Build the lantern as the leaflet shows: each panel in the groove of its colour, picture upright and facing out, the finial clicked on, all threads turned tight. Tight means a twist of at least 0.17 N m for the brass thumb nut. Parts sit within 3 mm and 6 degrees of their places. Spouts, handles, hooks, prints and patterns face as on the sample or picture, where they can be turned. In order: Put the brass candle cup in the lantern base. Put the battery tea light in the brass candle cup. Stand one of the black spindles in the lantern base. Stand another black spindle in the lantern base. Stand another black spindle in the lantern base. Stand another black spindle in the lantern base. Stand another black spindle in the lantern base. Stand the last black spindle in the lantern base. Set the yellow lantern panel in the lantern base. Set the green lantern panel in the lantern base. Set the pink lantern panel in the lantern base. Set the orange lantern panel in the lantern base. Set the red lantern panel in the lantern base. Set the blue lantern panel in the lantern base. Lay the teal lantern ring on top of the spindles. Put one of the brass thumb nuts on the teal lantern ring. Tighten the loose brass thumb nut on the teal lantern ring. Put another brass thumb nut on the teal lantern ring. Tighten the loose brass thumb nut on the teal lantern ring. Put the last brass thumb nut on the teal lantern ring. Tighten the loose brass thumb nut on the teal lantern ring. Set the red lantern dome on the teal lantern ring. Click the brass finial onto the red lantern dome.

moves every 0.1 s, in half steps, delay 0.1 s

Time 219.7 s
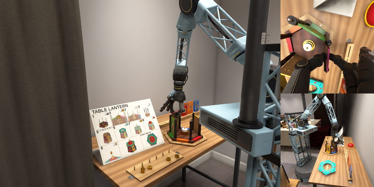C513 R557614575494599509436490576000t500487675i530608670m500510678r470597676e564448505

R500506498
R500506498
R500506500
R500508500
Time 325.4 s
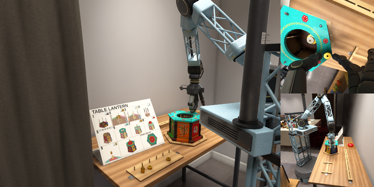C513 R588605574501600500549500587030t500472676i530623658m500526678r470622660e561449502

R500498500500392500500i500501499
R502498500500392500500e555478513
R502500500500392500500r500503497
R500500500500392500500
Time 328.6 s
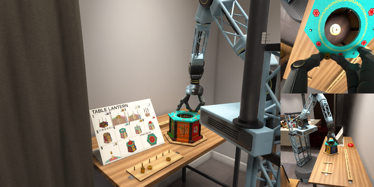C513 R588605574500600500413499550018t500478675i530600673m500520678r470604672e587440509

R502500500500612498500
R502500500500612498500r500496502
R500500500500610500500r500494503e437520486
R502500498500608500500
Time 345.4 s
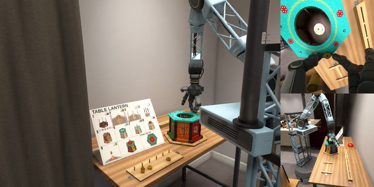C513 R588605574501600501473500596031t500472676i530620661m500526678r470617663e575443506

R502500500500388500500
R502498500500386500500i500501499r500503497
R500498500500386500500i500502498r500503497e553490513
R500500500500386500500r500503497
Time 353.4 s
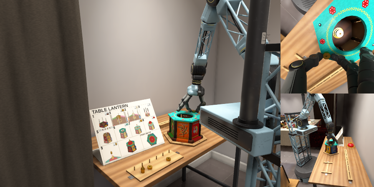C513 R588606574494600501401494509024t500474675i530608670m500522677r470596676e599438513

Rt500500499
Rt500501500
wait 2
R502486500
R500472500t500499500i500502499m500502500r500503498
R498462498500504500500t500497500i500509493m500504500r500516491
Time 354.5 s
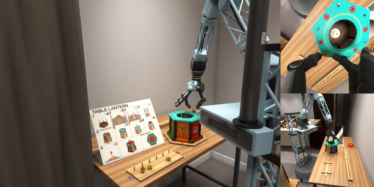C513 R586598571494600501402494519034t500470676i530612667m500528678r470613666e599434506

R444494414496542498500r500509493
R440508406496542498500r500504496e451486443
R438512405498540500500e451490445
R438516403498540500500i500506495r500502498
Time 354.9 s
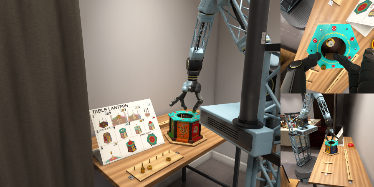C513 R575597554496600501412496547036t500469676i530619662m500529678r470623659e592430494

R438518403498540500500r500505496
R440518404496540498500i500504497r500505496
R438516403496538499500i500503497r500503497
R440516406498538500500
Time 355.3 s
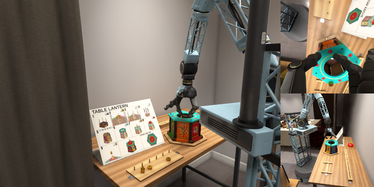C513 R563601535497600501428497569036t500469676i530623658m500529678r470625657e582429484

R442516406498538500500
R442516406498538500500r500503497e464502453
R440516406498538500500e473502462
R440516406498538500500e478502467
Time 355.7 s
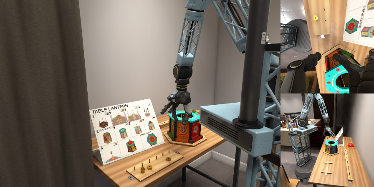C513 R551604516498600501449498586036t500469676i530625657m500529678r470622660e574429473

R440518404498540500500e474506468
R440526406498542500500e458514466
R443540410498546500500e440526464
R449560423498548500500e424542478
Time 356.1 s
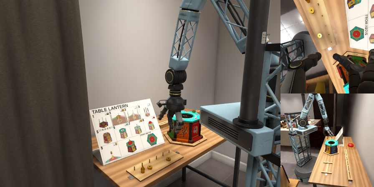C513 R540608496499600501475499597036t500469676i530625657m500529678r470622659e567430466

R460576438498548500500e417554501
R473584460498544500500e423560532
R487580478498536500500e436560556
R497564492498526500500
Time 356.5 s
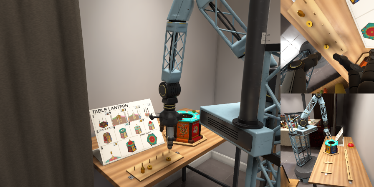C513 R532624485501600501507499600036t500469676i530625657m500529678r470622659e551440463

R500544500500516502500
R500522502500508502500
hold
hold
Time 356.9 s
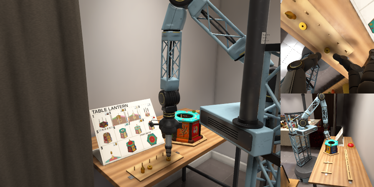C513 R532632485501600500518500598036t500469676i530625657m500529678r470622659e544448472

R500500498
hold
hold
hold
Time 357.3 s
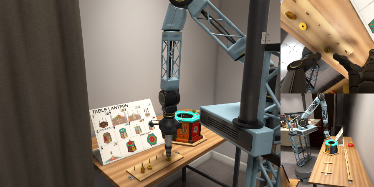C513 R532632485501600500517500598036t500469676i530625657m500529678r470622659e544448473

R500512502
R500526502
R500538502
R500540500t500502500m500498500r500502498
R502536500t500506500m500494500
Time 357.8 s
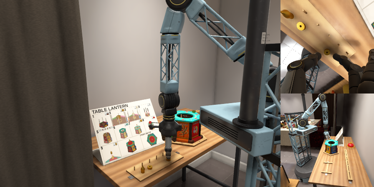C513 R532636485501600500517500598036t500469676i530625657m500529678r470622659e542452478

R500528500t500509500m500491500
R500516500t500511500m500489500r500503497
R500506500t500503499i500499501m500495499r500503497
Rt500506498i500494505m500492497r500500499
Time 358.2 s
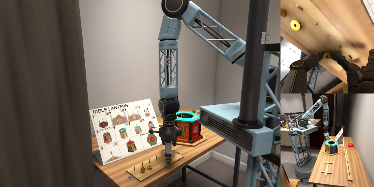C513 R532642485501600500517500598022t500476676i530625657m500521679r470621660e539457485

Rt500508497i500493506m500488495r500496503
Ri500493506r500493505
Ri500492506r500494505
Ri500492506r500496503
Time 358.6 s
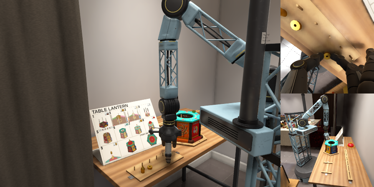C513 R532642485501600500517500598018t500477676i530619662m500519678r470613666e539457485

Ri500492506r500499501
Ri500492505r500498501
Ri500492505
Ri500492505
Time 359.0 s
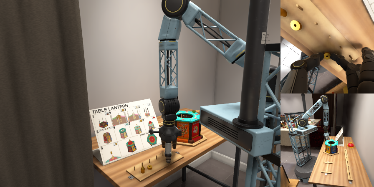C513 R532642485501600500517500598018t500477676i530610669m500519678r470609670e539457485

R500494500i500492504
R500482500
R500468500500498500500
R502456500500494500500i500496502
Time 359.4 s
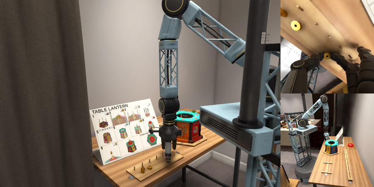C513 R532641485501600500517500598018t500478676i530600674m500519678r470603673e540456484

R502440500500486500500
R502416500500478500500
R501396506500472500500
R504386517500468500500
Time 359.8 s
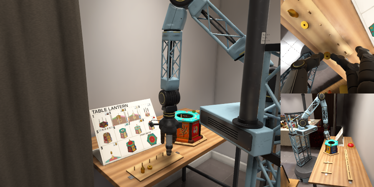C513 R532629485500600500509500600018t500478676i530596676m500519678r470603673e546446472

R508388535500464500500
R511394556500462498500
R516408577500464498500
R518426595500466498500
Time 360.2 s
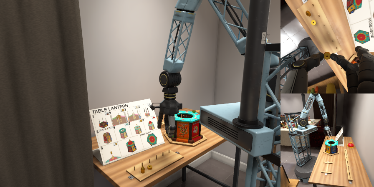C513 R533607491499600500485500599018t500478676i530596676m500519678r470603673e563431458

R520440607500466498500
R522450612502466498500
R522454612502468498500
R522456612502470498500
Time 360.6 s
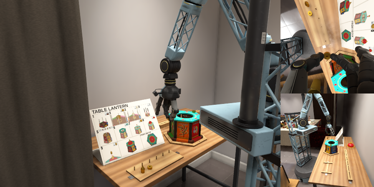C513 R537594511500600500462500592018t500478676i530596676m500519678r470603673e575426463

R521456616500470500500
R522456614500468500500
R524456614500468500500e512506536
R522456612502468500500e508508535
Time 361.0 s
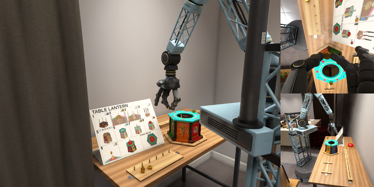C513 R541585533500600499443500582018t500478676i530596676m500519678r470603673e580426472

R522466610502468500500
R522484610502464500500
R520516597500460498500
R514552576500458498500
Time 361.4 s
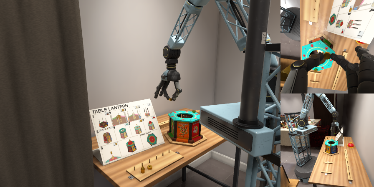C513 R545578556500600500425500566018t500478676i530596676m500519678r470603673e581428481

R508582547502462500500
R505596523502466502500
R501586506502474502500
R500566500502482500500
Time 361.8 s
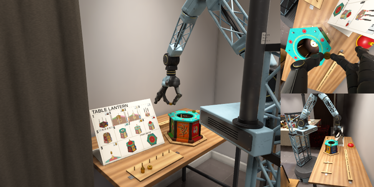C513 R547592567500600499410501544018t500478676i530596676m500519678r470603673e577436496

R500538498502490500500
R500516498
hold
hold
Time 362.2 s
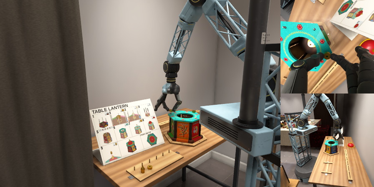C513 R547601567500600500406500535018t500478676i530596676m500519678r470603673e575440502

hold
hold
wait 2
R502508500
R504512501
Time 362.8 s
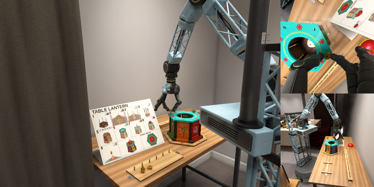C513 R547601567500600500407500536018t500478676i530596676m500519678r470603673e575440502

R504512501
hold
hold
hold
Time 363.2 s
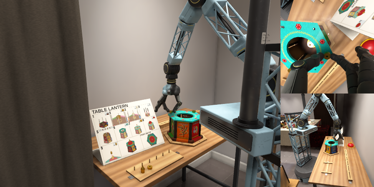C513 R548603567500600500407500536018t500478676i530596676m500519678r470603673e574441503

hold
R500500500
R500502500
R500506500
R500510500
R500510500
R500508500
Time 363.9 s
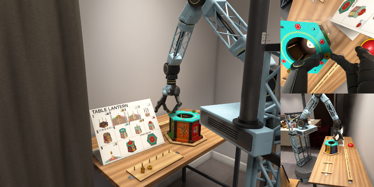C513 R548604567500600500407500536018t500478676i530596676m500519678r470603673e574442504

R500498500
hold
R500500500
hold
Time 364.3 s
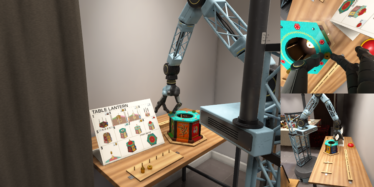C513 R548605567500600500407500536018t500478676i530596676m500519678r470603673e574442504

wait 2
R500500500500544500500
R500500500500588500500
R500500500500612500500
R500500500500614500500
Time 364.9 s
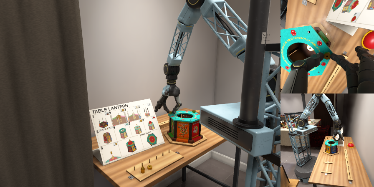C513 R548605567500600500420500560018t500478676i530596676m500519678r470603673e571443502

R500500500500614500500e446514469
R500500500500612500500
R500500500500610500500
R502502500500610500500
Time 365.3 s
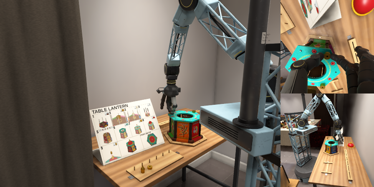C513 R548605568500600500487500599018t500478676i530596676m500519678r470603673e561445496

R500500500500608500500e448522469
R500500500500608500500
R500502500500608498500
R500500500500608498500
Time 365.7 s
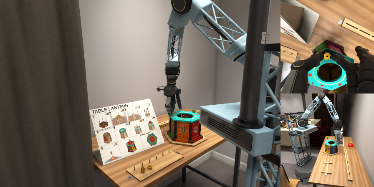C513 R548605568500600500559500581018t500478676i530596676m500519678r470603673e551449491

R500500500500606500500
R500502500500604500500e453532472
R502502500500602500500
R500502500500602498500
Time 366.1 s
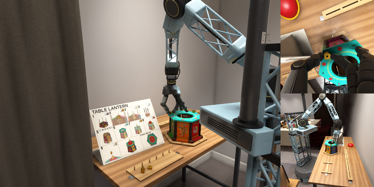C513 R548605568500600499598500520018t500478676i530596676m500519678r470603673e542455485

R500500500500602500500e455536474
R500500500500600500500
R500502500500592500500
R500500500500560500500
